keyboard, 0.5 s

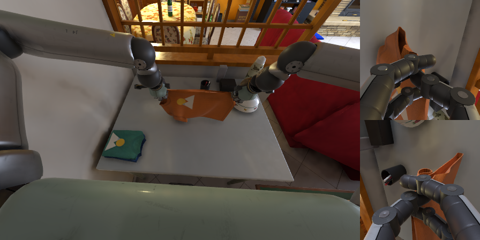R 292 438 447, 4 84 55, -4 55 -84, 0, tips 0 6 142, 23 -14 139, 0 18 152, -23 -9 142. L -92 436 466, 3 83 56, 3 -56 83, 0, tips 0 -3 139, 23 9 139, 0 -16 149, -23 5 142. Base. Head 3 56. Camera 722, 0 83 56, 100 0 0

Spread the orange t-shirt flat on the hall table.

R> a4 f44 s48 k3 L> a2 f45 s47 k3
